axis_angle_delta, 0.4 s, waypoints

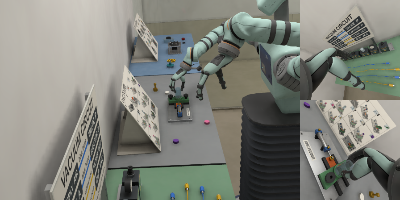R 478 -278 91, 1 1 -100, 93 38 1, 26, tips 14 20 104, 20 59 105, 5 58 104. L 399 521 441, 0 0 -100, -82 -57 0, 81, tips 13 10 103, 18 -89 104, 3 -90 105. Base. Camera 529 1565 922, 5 -90 -43, -100 -2 -7

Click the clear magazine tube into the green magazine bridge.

right position: 0.0 -0.1 -1.2; rotation: -0.77 0.63 0.06 0.4; gripper: 1.1; thumb: 0.2 2.4 -0.8; index: -0.1 -1.1 -0.3; middle: 0.0 -1.1 -0.4
left position: 0.2 -0.1 0.0; rotation: 0.22 -0.19 -0.96 0.1; thumb: 0.0 0.0 0.0
base: 0.0 0.0 0.0
